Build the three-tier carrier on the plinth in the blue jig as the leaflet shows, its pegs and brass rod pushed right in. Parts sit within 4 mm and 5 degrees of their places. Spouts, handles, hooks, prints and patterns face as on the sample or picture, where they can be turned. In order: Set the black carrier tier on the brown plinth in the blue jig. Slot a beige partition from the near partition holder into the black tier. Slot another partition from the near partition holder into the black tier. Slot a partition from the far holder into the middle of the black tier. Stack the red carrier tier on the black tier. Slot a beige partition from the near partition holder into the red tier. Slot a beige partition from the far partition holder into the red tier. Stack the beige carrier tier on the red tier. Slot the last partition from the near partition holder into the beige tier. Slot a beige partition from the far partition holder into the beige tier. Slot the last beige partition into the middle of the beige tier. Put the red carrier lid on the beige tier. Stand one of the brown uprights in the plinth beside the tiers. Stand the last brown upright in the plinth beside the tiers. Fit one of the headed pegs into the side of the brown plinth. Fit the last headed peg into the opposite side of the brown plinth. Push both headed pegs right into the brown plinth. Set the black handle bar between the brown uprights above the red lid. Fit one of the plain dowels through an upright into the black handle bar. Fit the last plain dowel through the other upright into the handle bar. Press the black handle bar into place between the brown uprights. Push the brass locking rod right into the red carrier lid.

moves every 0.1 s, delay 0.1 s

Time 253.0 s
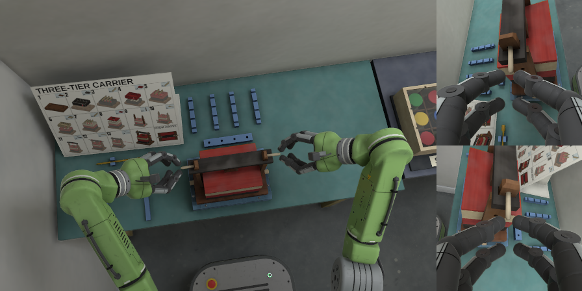C575 R541736308429569516488465593004t518490646i518510646m482511646r482489646e574728230 L466736298564569535513534407006t519511646i518489647m482488646r482511647e463714211

Rt500504500i500495500m500495500r500504500 Lt500495500i500505500m500504501r500495500
Rt500504500m500495500r500504500 Lt500496500m500504500
Rt500501500i500498499m500499500r500501500 Li500503499m500505500
Rt500504498i500493497m500494498r500506498 Lt500496498i500508496m500506497r500493497
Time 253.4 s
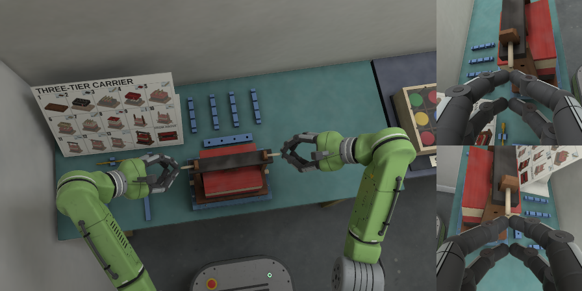C575 R542736308429569516488465593000t518494647i518507647m482506647r482492647e574728231 L465736297564569535513534407000t519506647i518493648m482492647r482506647e463714212

Ri500492497m500494497 Lt500495498
R500500499 L501500499i500508497
R499500499 L503500498m500505498
R497500499 L505500498
R495500498 L506499499
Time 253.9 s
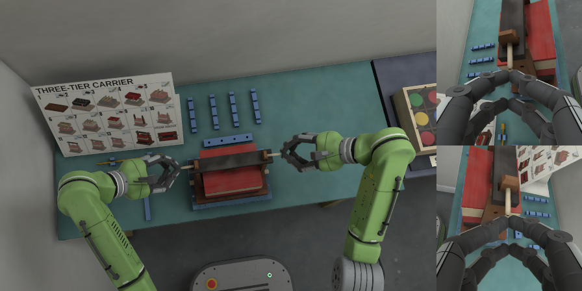C575 R542736308429569516488465593000t518493647i518506647m482506646r482493647e574728231 L466736297564569535513534407000t519506647i518494647m482493646r482505647e463714211

R494499498 L506499500t500496498i500507497
R494499498t500503499i500496498 L506499500
R494500498t500506497i500491495m500490495r500510495 L507500500t500495497i500508496m500507497r500492496
R494500498t500510495i500485492m500485492r500515492 L507500500t500491495i500513493m500513494r500486493
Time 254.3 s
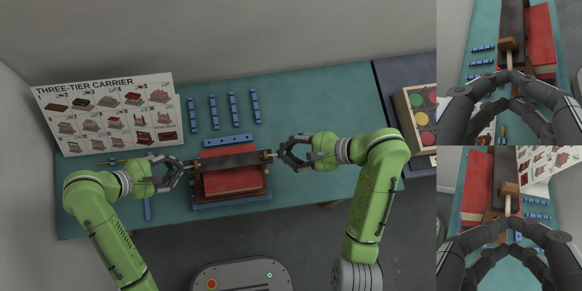C575 R539736308429569516488465593000t518494646i518505647m482505646r482493647e573728230 L469736297564569535513534407000t519506647i518495647m482493647r482505647e464714211

R495499498t500511495i500484492m500485493r500515493 L506499500t500489495i500517492m500516493r500484492
R496499498 L504499499
L502499499m500515493
Lt500489495
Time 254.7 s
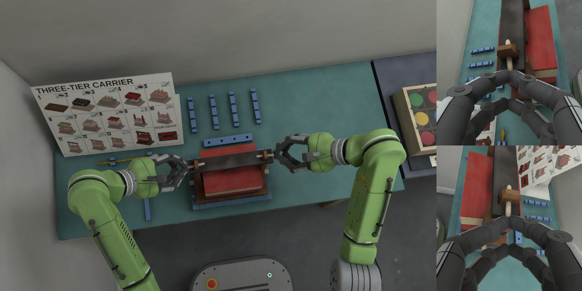C575 R537736308429569516488465593000t518494646i518505647m482505646r482494646e573729230 L471736298564569535513534407000t518505647i518495647m482494646r482504646e465715210

hold
L501500499
hold
Lt500492496i500512494m500511495r500489495
R499499500 Lt500491496i500514493m500512494r500487494
L501500500t500490495i500515492m500513493r500486493
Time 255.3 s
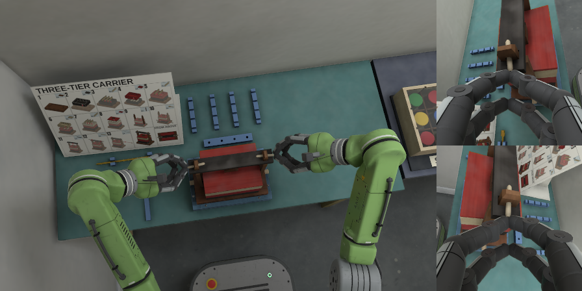C575 R537736308429569516488465593000t518494646i518505647m482505646r482494646e573729230 L471736298564569535513534407000t518505647i518495647m482493646r482504646e465715210

Rt500505498i500492496m500493497r500507497 Lt500489495i500517491m500515493r500484492
Rt501503499i500495498m500497498r500504498 L501499501
R499500500t501502499i500495498r500503498
Ri500495498 L502499500t500490496i500515493m500513494r500486494
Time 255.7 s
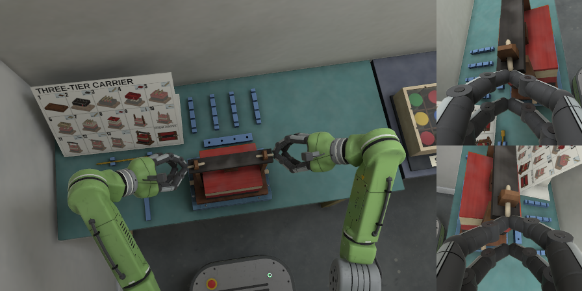C575 R537736308429569516488465593000t518494646i518506647m482505646r482493646e573729230 L471736298564569534513534407000t518505647i518495647m482493646r482504646e465715211

Rt500503498i500494497m500495498r500505498 Lt500497498i500506497m500504498r500496498
Rt500507496i500489494m500490495r500510495 Li500505497
Rt500509495i500485492m500486493r500514493 Lt501498498m500503498
Rt500504498i500493497m500494497r500506497 Lm500504498
Rt501501499i500497499m500498499r500502499 L501500500i500505498r500496498
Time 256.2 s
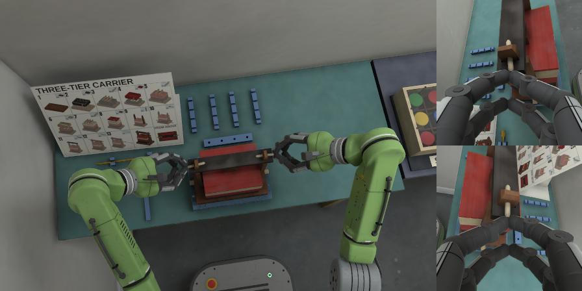C575 R537736308429569516488465593000t518494646i518505646m482505646r482494645e573729230 L471736298564569534513534407000t518506646i518494647m482492646r482505647e465715211

Li500506497m500505497r500495497
Lt500493497i500511495m500511495r500489495
Rt500504498i500493496m500493497r500507497 L502499500t500491495i500515492m500514493r500486492
Rt500508496i500488493m500488494r500512494 L502499501t500492496i500512494m500511495r500489494
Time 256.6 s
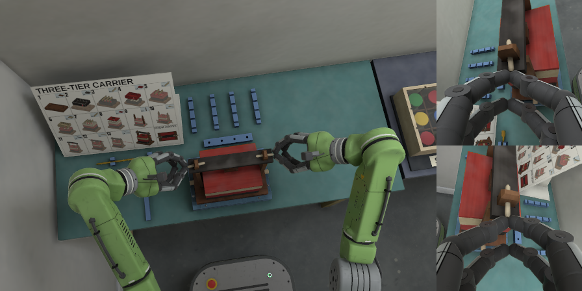C575 R537736308429569516488465593000t518493645i518506646m482506646r482493646e573729230 L471736299564569534513534407000t518506646i518495646m482493646r482504646e464715211

Ri500487493m500487493r500513494 Lt500499499i500503499m500503499r500497499
Rt501503499i500495498m500495498r500505498 Li500503499m500502499r500498499
Rt501500499i500499499m500499499r500501499
Rt500493501i500506501m500505501r500495501 Li500504498m500504498r500496498
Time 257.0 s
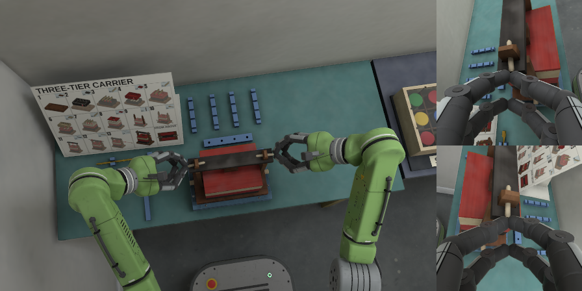C575 R537736308429569516488465593000t518493645i518505646m482505645r482493645e573729230 L471736299564569534513534407000t518507645i518494646m482492646r482505646e464715211

Rt500497501i500503501m500502501r500499501 Lt501494497i500510495m500509495r500491495
Rt500497501r500499501 Lt501492496i500513493m500513494r500487493
Ri500499501m500499501r500501501 Lm500512494r500488493
Rt501499501i500498500m500498500r500502500 Lt500495497i500509495m500508496r500492495
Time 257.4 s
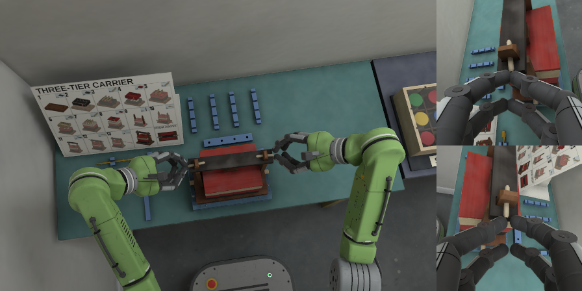C575 R537736308429569516488465593002t518491645i518509647m482508646r482491646e573729230 L471736299564569534513534407000t518506645i518495646m482493645r482504645e464715211

Ri500498500m500498500r500503500 L501499500t500508501i500494501m500494501r500506501
Rt500500501i500498500m500498500r500503500 Lt500504501i500496502m500497502r500504502
Rt500501501i500498500 L501499500t501505502m500497502
Rt500501501 L501500500i500500501
